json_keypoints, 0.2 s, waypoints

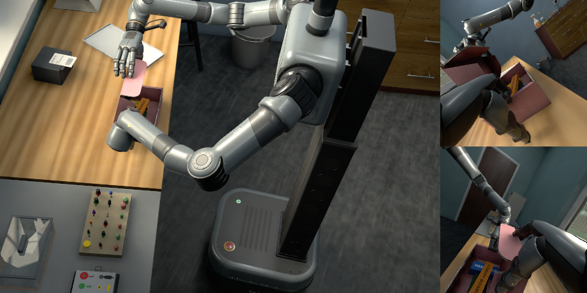R 596 -49 941, -16 49 -86, 12 87 47, 96, tips 17 -13 122, 29 105 124, 6 108 124, -18 107 121. L 555 99 802, 8 -33 -94, -15 93 -34, 31, tips 17 6 124, 25 -42 65, 6 -41 61, -13 -37 60. Base. Camera 183 1248 2095, 4 -67 -74, -98 -18 11
{"right": {"points": [614.8, -107.3, 1043.6, 588.6, -99.1, 913.2, 602.7, 2.0, 968.3], "thumb": [17.0, -13.3, 121.6], "index": [29.0, 105.3, 123.7], "middle": [5.6, 108.2, 124.0], "ring": [-17.9, 106.5, 120.9]}, "left": {"points": [545.4, 138.6, 914.9, 551.4, 122.0, 793.5, 558.9, 75.1, 810.8], "thumb": [16.9, 5.6, 123.8], "index": [24.7, -41.9, 64.8], "middle": [5.6, -41.0, 60.8], "ring": [-13.0, -37.0, 59.8]}, "base": [0.0, 0.0, 0.000]}

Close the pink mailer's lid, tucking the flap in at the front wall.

{"right": {"points": [599.8, -114.5, 1024.8, 575.7, -102.5, 894.3, 583.4, -3.1, 953.5], "thumb": [17.0, -11.1, 122.4], "index": [29.0, 107.3, 122.7], "middle": [5.6, 107.0, 124.4], "ring": [-18.3, 106.7, 120.8]}, "left": {"points": [548.8, 139.4, 898.4, 551.5, 124.0, 776.8, 559.2, 77.3, 793.2], "thumb": [16.7, 4.9, 123.6], "index": [24.6, -41.9, 64.9], "middle": [5.6, -40.1, 64.2], "ring": [-12.7, -37.2, 60.0]}}
